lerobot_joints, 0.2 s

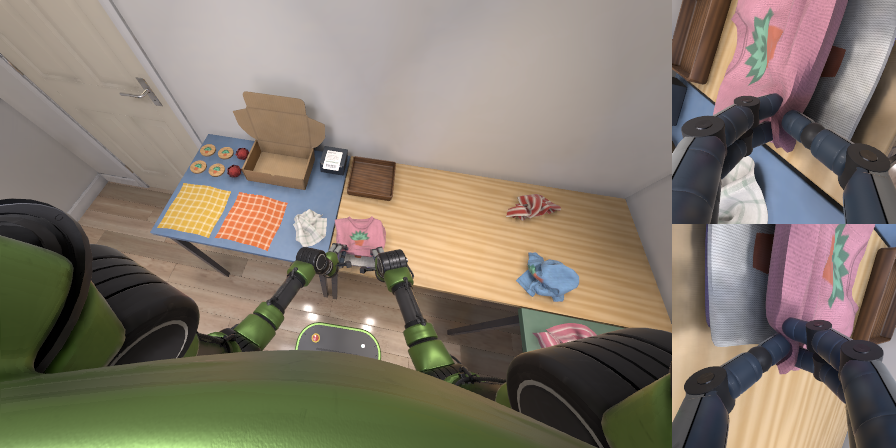R joints -20 -10 88 -1 -74 2, 454 -92 80, 65 20 -73, 69 24 68, 0, tips 0 -4 144, 12 7 148, -12 10 145. L joints -20 -11 84 24 -59 7, 452 35 79, 72 -33 -61, -69 -25 -68, 0, tips 0 7 144, 12 -9 148, -12 -12 146. Torso joints 838. Base. Head 9 63. Camera 94 10 1024, 45 7 -89, 15 -99 0
{"right_j1.pos": -20.0, "right_j2.pos": -10.4, "right_j3.pos": 87.7, "right_j4.pos": -1.2, "right_j5.pos": -74.4, "right_j6.pos": 2.1, "right_grip.pos": 0, "right_thumb_x.pos": 0.0, "right_thumb_y.pos": -3.6, "right_thumb_z.pos": 144.3, "right_index_x.pos": 11.5, "right_index_y.pos": 7.3, "right_index_z.pos": 147.9, "right_middle_x.pos": -11.5, "right_middle_y.pos": 9.7, "right_middle_z.pos": 144.6, "left_j1.pos": -20.1, "left_j2.pos": -11.5, "left_j3.pos": 83.6, "left_j4.pos": 23.8, "left_j5.pos": -59.5, "left_j6.pos": 7.3, "left_grip.pos": 0, "left_thumb_x.pos": 0.0, "left_thumb_y.pos": 6.9, "left_thumb_z.pos": 144.2, "left_index_x.pos": 11.5, "left_index_y.pos": -8.8, "left_index_z.pos": 148.0, "left_middle_x.pos": -11.5, "left_middle_y.pos": -12.0, "left_middle_z.pos": 145.9, "t1.pos": 837.9, "forward.pos": 0.0, "left.pos": 0.0, "turn_left.pos": 0.0, "pan.pos": 8.7, "tilt.pos": 63.0}

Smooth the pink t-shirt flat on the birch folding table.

{"right_j1.pos": -18.5, "right_j2.pos": -8.1, "right_j3.pos": 90.5, "right_j4.pos": -0.8, "right_j5.pos": -81.0, "right_j6.pos": 0.1, "right_grip.pos": 0, "right_thumb_x.pos": 0.0, "right_thumb_y.pos": 23.6, "right_thumb_z.pos": 126.1, "right_index_x.pos": 11.5, "right_index_y.pos": -19.6, "right_index_z.pos": 132.4, "right_middle_x.pos": -11.5, "right_middle_y.pos": -8.7, "right_middle_z.pos": 135.8, "left_j1.pos": -18.6, "left_j2.pos": -9.8, "left_j3.pos": 87.3, "left_j4.pos": 23.2, "left_j5.pos": -66.1, "left_j6.pos": 8.6, "left_grip.pos": 0, "left_thumb_x.pos": 0.0, "left_thumb_y.pos": -21.3, "left_thumb_z.pos": 126.1, "left_index_x.pos": 11.5, "left_index_y.pos": 18.1, "left_index_z.pos": 132.8, "left_middle_x.pos": -11.5, "left_middle_y.pos": 10.1, "left_middle_z.pos": 134.7, "t1.pos": 838.0, "forward.pos": 0.0, "left.pos": 0.0, "turn_left.pos": 0.0, "pan.pos": 8.7, "tilt.pos": 63.0}
